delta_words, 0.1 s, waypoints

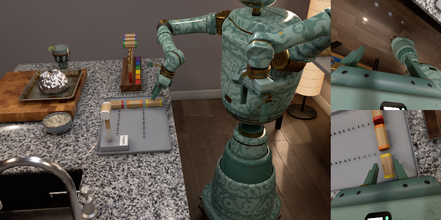R -73 769 1421, -50 87 -3, -7 -1 100, 42. L 273 564 934, 0 100 0, -34 0 94, 110. Base. Camera 837, -1 52 86, 100 2 0

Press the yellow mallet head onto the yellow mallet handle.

R down 30 tipright 1 L down 1 away 1 tipaway 0 B500499500
